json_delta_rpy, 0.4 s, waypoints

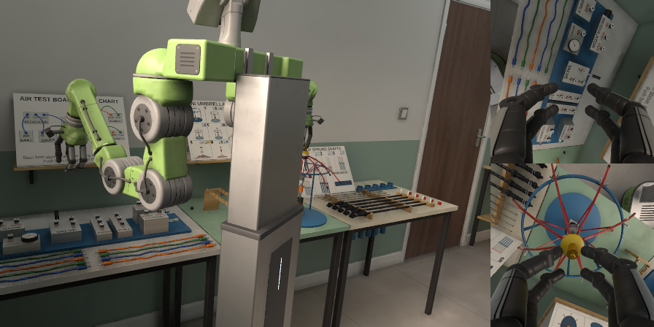R 99 -782 351, 0 0 -100, -1 100 0, 24, tips 19 -20 146, 18 20 147, -18 20 147, -18 -20 147. L 555 114 325, 37 -6 -93, 91 -16 37, 40, tips 18 28 147, 18 -28 146, -18 -28 147, -18 28 146. Base. Camera -540 883 639, 48 -85 -22, -86 -50 7

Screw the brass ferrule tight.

{"right": {"position": {"x": -7.7, "y": 14.8, "z": -0.2}, "rotation": {"roll": 0.0, "pitch": 0.1, "yaw": 56.0}, "index": {"index_x": 0.0, "index_y": 0.6, "index_z": -0.6}, "middle": {"middle_x": 0.0, "middle_y": -0.6, "middle_z": -0.3}, "ring": {"ring_x": 0.0, "ring_y": -0.1, "ring_z": 0.0}}, "left": {"position": {"x": 0.0, "y": 0.0, "z": 0.2}, "rotation": {"roll": -0.1, "pitch": 0.0, "yaw": 0.0}, "thumb": {"thumb_x": 0.0, "thumb_y": -0.3, "thumb_z": -0.1}, "index": {"index_x": 0.0, "index_y": -0.1, "index_z": -0.1}, "middle": {"middle_x": 0.0, "middle_y": -0.1, "middle_z": -0.1}, "ring": {"ring_x": 0.0, "ring_y": 0.1, "ring_z": -0.1}}, "base": {"forward": -0.1, "left": -0.1, "turn_left": 0.0}}
